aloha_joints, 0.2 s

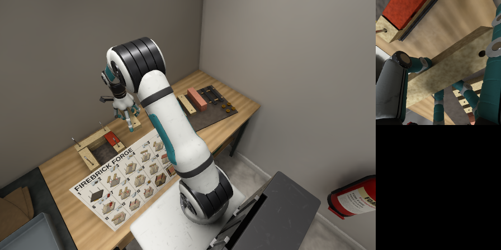R joints 6 39 90 -1 50 91, 648 -64 199, 0 -1 -100, -12 -99 1, 47, tips 0 -31 145, 111 -37 131, 17 26 146, -17 26 146, -110 -37 130. Torso joints 781. Base. Camera -3 134 900, 43 -43 -80, -70 -71 0
[0.106, 0.679, 1.579, -0.009, 0.881, 1.594, 0.30, 0.000, -0.031, 0.145, 0.111, -0.037, 0.131, 0.017, 0.026, 0.146, -0.017, 0.026, 0.146, -0.110, -0.037, 0.130, 0.781, 0.000, 0.000, 0.000]

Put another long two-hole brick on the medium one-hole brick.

[0.017, 0.663, 1.564, -0.002, 0.921, 1.661, 0.20, 0.000, 0.000, 0.127, 0.111, -0.037, 0.131, 0.004, 0.000, 0.131, -0.004, 0.001, 0.131, -0.111, -0.037, 0.130, 0.781, 0.000, 0.000, 0.000]
